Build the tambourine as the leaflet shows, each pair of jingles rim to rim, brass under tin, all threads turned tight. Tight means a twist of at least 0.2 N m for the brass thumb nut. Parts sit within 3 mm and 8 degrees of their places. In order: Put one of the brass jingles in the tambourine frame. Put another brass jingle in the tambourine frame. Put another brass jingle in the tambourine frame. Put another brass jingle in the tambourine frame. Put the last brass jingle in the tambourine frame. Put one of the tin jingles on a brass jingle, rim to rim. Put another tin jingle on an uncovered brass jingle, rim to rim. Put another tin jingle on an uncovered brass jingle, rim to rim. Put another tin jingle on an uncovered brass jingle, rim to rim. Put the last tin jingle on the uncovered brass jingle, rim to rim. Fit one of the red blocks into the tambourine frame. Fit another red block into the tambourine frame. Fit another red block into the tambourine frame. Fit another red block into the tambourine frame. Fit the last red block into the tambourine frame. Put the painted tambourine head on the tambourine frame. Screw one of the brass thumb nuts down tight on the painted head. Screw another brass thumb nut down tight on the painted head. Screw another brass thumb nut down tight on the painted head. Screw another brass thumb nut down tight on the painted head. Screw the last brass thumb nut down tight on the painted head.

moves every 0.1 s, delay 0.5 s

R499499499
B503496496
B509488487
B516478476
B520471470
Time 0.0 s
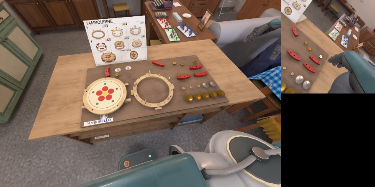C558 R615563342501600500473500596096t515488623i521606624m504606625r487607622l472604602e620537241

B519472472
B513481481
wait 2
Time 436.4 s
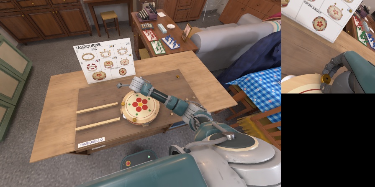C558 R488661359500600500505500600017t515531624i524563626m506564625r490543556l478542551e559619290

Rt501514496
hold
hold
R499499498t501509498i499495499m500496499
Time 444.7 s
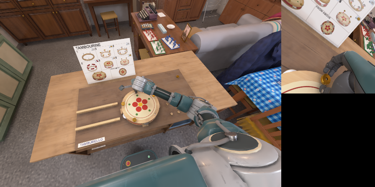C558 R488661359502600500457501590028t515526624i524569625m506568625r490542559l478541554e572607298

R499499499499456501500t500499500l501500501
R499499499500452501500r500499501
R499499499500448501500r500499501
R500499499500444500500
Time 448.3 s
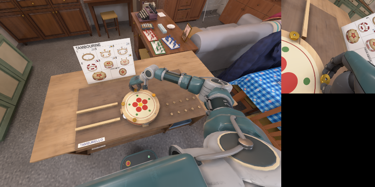C558 R488661359502600500404502529017t515531624i524563626m506562625r490541558l479541552e575592307

R498500498501561499500
R499500498501563499500
R499500498500563499500
R499500498500564499500e434517500
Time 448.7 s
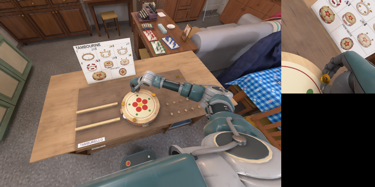C558 R488661359501600500443500582017t515531624i524564626m507563625r490542556l478542551e574602300

R499500498500558498500
R499500499500547498500
R499500499500531498500
R499500498500516499500
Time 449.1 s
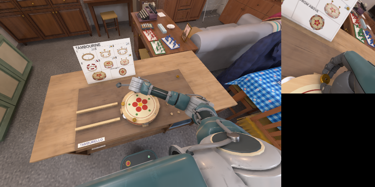C558 R488661359500600500510500599017t516531624i524563626m507562625r490543556l478542551e561613297

hold
Rt503512497i498493498m499496498
Rt503509498i498494498m499497499
Rt502508498i499495498m500498499
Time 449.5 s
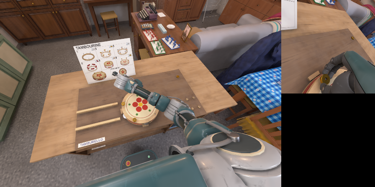C558 R488661359500600500577500564017t515530624i524563625m507562625r490543556l478542551e539618297

R499500499500499500500t500503500i500498500m500499500
R499500499501498500500t499500500i501500500m501500500
R499500499501493500500t500499500i500501500m500501500
R499500499500487500500t500498500i500501500m500502500
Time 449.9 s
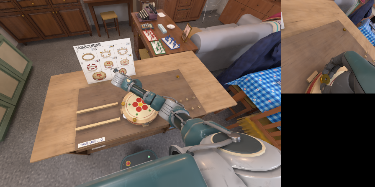C558 R488661359501600500585499553017t516530624i524563625m506561625r490543556l478542551e534618297

R499499499500476500500t500497500i500502500m500503500
R499499499500465500500t500496500i500503500m500504500e538496502
R500498499500452500500t500498500m500504500
R500498499500443500500
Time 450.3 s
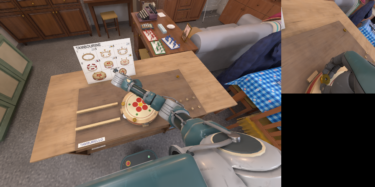C558 R488661359501600500584499554019t515529624i524564626m506562625r490543556l478542551e535618297

R500498499500439500500i500502500m500502500r500498503l500500502e560478503
R500499499499438500500t500499500r500498506l501498505
R499498500499439500500i499501500r500498506l500499503
R499498500499440501500r500500502l501498505e538464511
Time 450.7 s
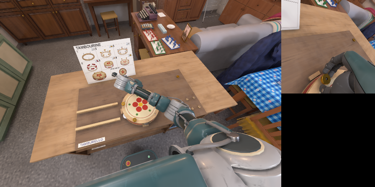C558 R488661359501600501564499577025t515526624i524567626m506566625r490543556l478542551e544618297

R499497500500446502500r500500502e527461517
R500498500500454502500r500500502
R499498499499459501500r500499503l500500502
R499499499499461501500r500500502
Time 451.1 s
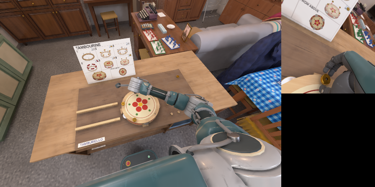C558 R488661359502600500479500598029t515525624i524569626m506569625r490540560l478541555e570607299

R499498500500461501500r500500502
R499499499500461501500
R499498499499458501500
R499499499499453500500
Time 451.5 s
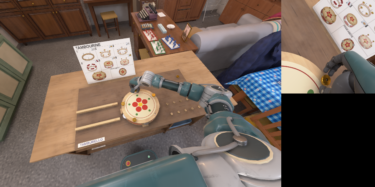C558 R487661359502600501424501565030t515525624i523570626m506569625r490540563l479539558e576596304

R499499499500449500500
R499499499500444500500
R499499499499440500500e437490521
R499499499499437500500
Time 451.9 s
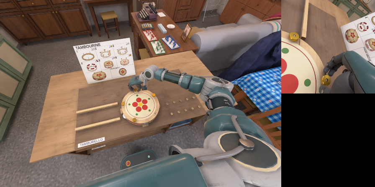C558 R487661358502600501401501511030t515524624i523570626m506569625r490540566l478539559e572591310

R500499499500439499500
R500500498500450499500e437486508
R501500498500464499500
R501499499500481499500
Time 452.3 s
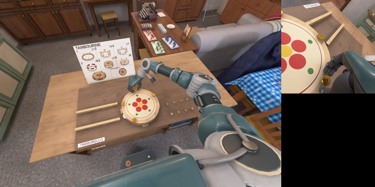C558 R488661358501600501413502451030t515524624i523570626m506569625r490540566l478539559e559592315

hold
R500499499500499499500
hold
hold
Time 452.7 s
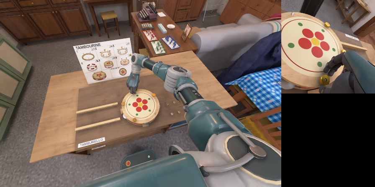C558 R488662358500600500479500402030t515524624i523570626m506569625r490540566l478539559e531586320

Ri500498499
Rt500504500i500494499m500496500
R501499498i500495500
R501499498501501499500t500504500m500495500
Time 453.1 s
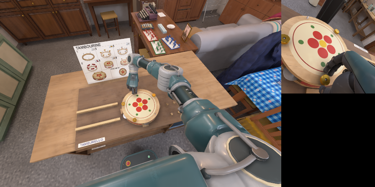C558 R488662358500600500490500400030t515524624i523570626m506569625r490540566l478539559e528585320

R500499498501502499500t500504500i500497500m500496500
R500499498500505500500t500499500i500499500m500501500
R500498498500510500500t501513496i499494498m500495498r500501499l501500499
R500498498500520500500t503525491i498488496m499489495r500500497l501500497
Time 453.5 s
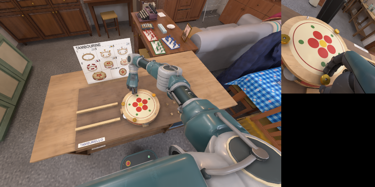C558 R488662358501600500490500400025t515526624i523566625m506567625r490540566l478539559e527585320

R500498498501532500500t504530488i498485495m499486494
R500497498501544501500t504527489m500488495r500500497l501500497e552508495
R500497498501552501500i498485495r500500497
R499497498500557501500t503524491i498486496l500500498
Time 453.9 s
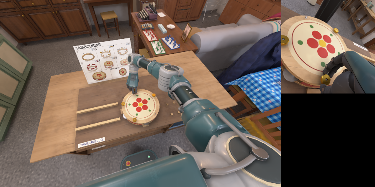C558 R488662359501600500486501401021t515528624i524564625m506564625r490540566l478539559e529585321

R499497498500558500500t503522492i498488496m499490496r500500497l500500498e559505482
R499497498500555500500t503519494i498490497m499492497l500500498
R499498498501552501500t503514496i498492498m500494498r500501497l500501498
R499498499501547501500t503511497i498494498m500495498l500501498
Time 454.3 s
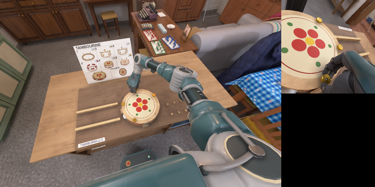C558 R488662358502600501442502418016t515531623i524562625m506562624r490540562l479539556e543588319

R500499499501542500500t503509497i498494498m500496498
R500499499501539500500t503508498i498494498r500501499l500501499
R500499499501538500500l500501499e511505490
R500499498501537500500t502513497i498491497m500494498r500501499
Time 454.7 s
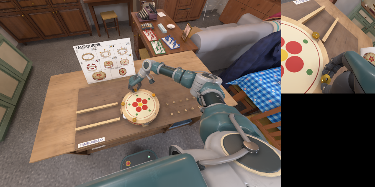C558 R488661358502600500402502481016t514531624i525562625m506563625r490540559l479540553e565590313

R501500498501537500500t502515496i499490497m500493498r500501499
R500500498501541499500m500493497r499502499
R500500498501548499500t502513496
R499500498501553499500t502510497i498491497m500493497
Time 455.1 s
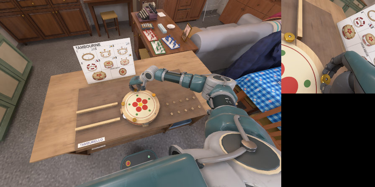C558 R488661359501600500408501538018t515530624i524563626m506563625r490541557l478541552e576588309

R499500498501557499500t502509497m500494498
R499500498501558498500i498492497e455529498
R499500498501558498500
R499500498501558498500t501511496i498491497
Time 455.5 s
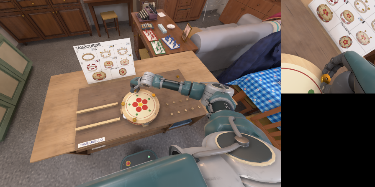C558 R488661359501600500448500585017t515532624i525563626m506563625r490543556l478541551e575598303

R499500498500558499500t501515495i498490497m500493497e440515500
R500500498500553499500t502517495i498489497
R500500498500543498500t502517495m500492497
R500500498500529498500
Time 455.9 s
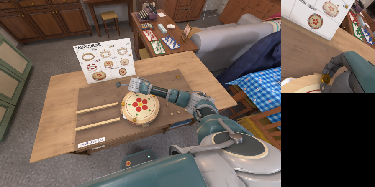C558 R488661359500600500513499599017t516531624i525564625m506563625r489543556l478541551e565608301

R500500498500514499500m499493497
hold
Rt501515496i497491497m500494498
Rm500495498
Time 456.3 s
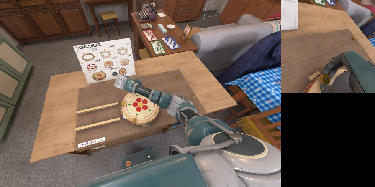C558 R488661359500600501581499559017t516531624i525563625m507562625r489543556l478541551e540615300

Rt500512497i498493498m500496499
R499500498t500505498i500497499m500498499
R499499498500497500500t500500499i501500500m500501500
R499499498500492500500t500499500i501501500
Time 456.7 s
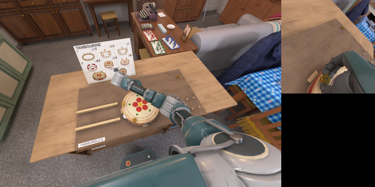C558 R488661359501600501587499548017t516531624i524563625m506562624r489543556l478541551e536615300

R499499499500487500500t500498500i500501500m500502500
R499499499500476500500t500498500i500502500m500502500
R499499499500464500500t500496500i500504500m500504500e536494503
R500499498500452500500t500498500i500503500m500504500
R500499499500444500500i500502500
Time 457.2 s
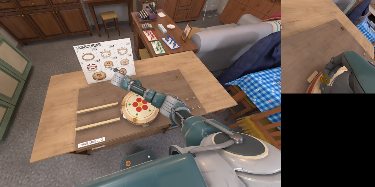C558 R488661359501600501586499550019t517529624i524564626m506563625r489543556l478541551e536615300

R500499499500439500500t499499500i499501500r500499502l501499504e559477503
R499498500499437500500r500498506l500499503
R499497500499438500500r500499504l501498506
R499498500499440501500m500501500r501497504
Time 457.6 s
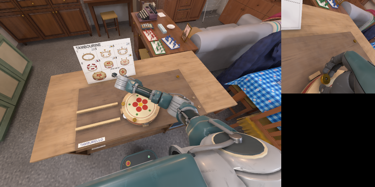C558 R488661359501600501561499579026t516526624i525568626m506566625r489543556l478541551e545614300

R499498500500447502500r501498504l500500503e526465511
R499498500500454502500l500500502e515464516
R499498499500460501500r500500502
R499499499499462501500r499501502
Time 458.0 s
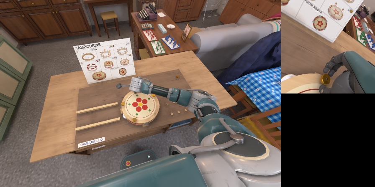C558 R487661359503600500473500596029t516525624i524569626m506569625r490541561l478540555e570603302

R499499499499463501500
R499498500500463501500r500501501
R498498499500462501500
R499498499500459501500l501500501
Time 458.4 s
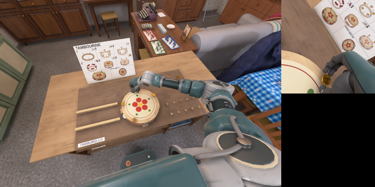C558 R487661359502600501423501564029t516525624i524569626m506569625r491539564l478539559e576593306

R499499498499455500500
R499499498500450500500
R499499499500444500500e446498519
R500500499500440500500
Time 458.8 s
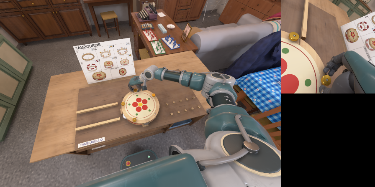C558 R488661358502600501402501518029t516525624i524569626m506569625r490540566l478539559e575587311

R500499500500437500500
R499500498499443499500
R499500499500455498500e439488507
R501500499500471498500
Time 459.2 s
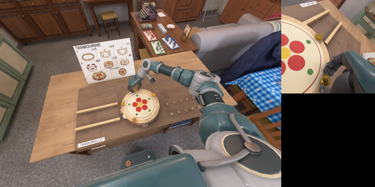C558 R488661358501600501410501456029t516525624i524569626m506569625r490540566l479539560e564589315

R502499499501486499500
R501500498500496499500
hold
hold
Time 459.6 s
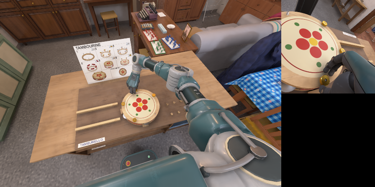C558 R488662358500600500469500405029t516525624i524569626m506569625r490540566l479539560e539587320

Rt499501500i500496499m500498500
R500499499t499504500i500494499m500496500
R500499499501501500500i500495500m500496500
R500499498501502500500t500503500i500497500m500496500
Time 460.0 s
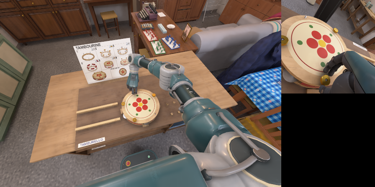C558 R488662358501600500487500401030t516525624i524569626m506569625r490540566l479539560e530584321

R500499498500505500500t500503500i500498500m500496500
R500498498500510500500t500499500i499500500m500501500
R500498499500520500500t501510497i499495498m500497498r500500499l500500498
R501498498501531500500t502519494i499491497m500492496r500500497
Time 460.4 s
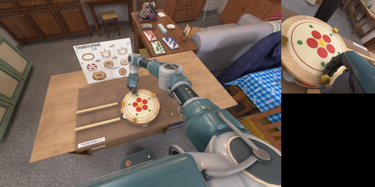C558 R488662359501600500486500401024t515527624i524565625m506567625r490540566l479539560e529584321

R500498498500542500500t502514496i499492498m500494498l500500497
R500497498500548501500t503516495i499491497m500494498r500500497e556505492
R499498498501551501500t504519494i498490497m500492497r500500497l501500497
R499498498501552500500t504521492i498488496m500491496r500500497
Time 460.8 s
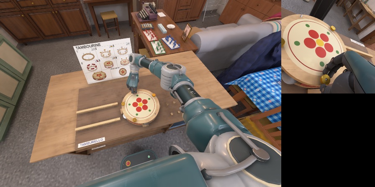C558 R488661359501600501477501403021t515528624i523564625m506565625r490540566l479539560e531584321

R499498498501553500500t504523492m499490496r500500497l501501498
R499498498500552501500t504524491i497487496m499489496r500500497l500500498e543494485
R499498498501546501500l500500498
R500499499501541500500t504522492i498488496m500490496r499501498l500500498
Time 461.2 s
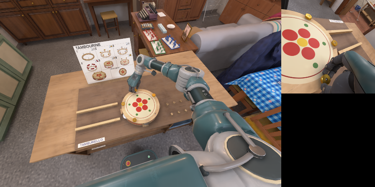C558 R488661358502600501427502431017t514531623i524562625m506563624r490540562l479539557e549587319

R499500498501536500500t504518494i498489496m500492496e516498492
R500501498501532500500t504516495m500493497r500501499l500501499e512506490
R500501498500525501500t503515495i498491497m500494497r500501499
R500501498500515500500t503514496l500501499
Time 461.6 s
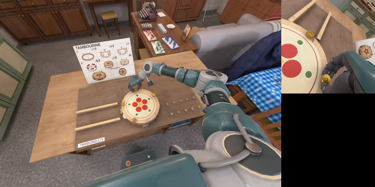C558 R488661359502600500400502495016t514532623i524562625m505563624r491540559l479540554e569586314

Rr500501499
Rt503516494i498490496m500493497r500501499l500501499
Rt503517494i498489496
Rt503518494m500492497r499501499
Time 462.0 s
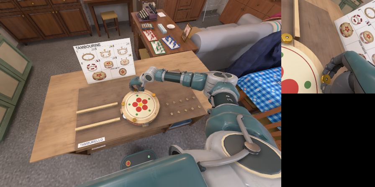C558 R488661359501600501410500545016t515531624i523563625m505563624r490541557l479541552e577586310

Rt503519493i498488496
Rt503520493i498487496m500491497
Rt503521493
Rt503520493m500490496
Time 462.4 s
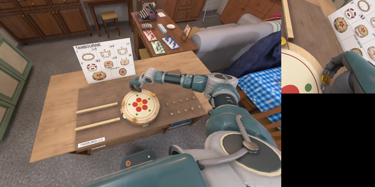C558 R488661359501600501413501549016t515531623i523563625m505563624r490542556l478542551e577586309

hold
Rt503518494i498488496m501491497
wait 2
R499500498500501500500t503520493i498487496m500490496
R498500498501503500500
R498500498501509500500
R499499498500515500500
R499500498500523500500
R499500498500529500500
R499500498500533500500
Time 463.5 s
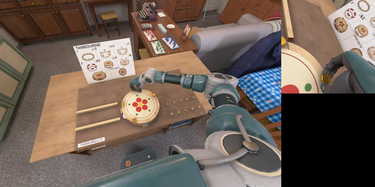C558 R488661359501600501413500550016t515532623i524563625m506563624r490543556l478542551e577587309

R499500498500535500500
R499500498501531500500
R498500498501524499500
R499500498500514499500
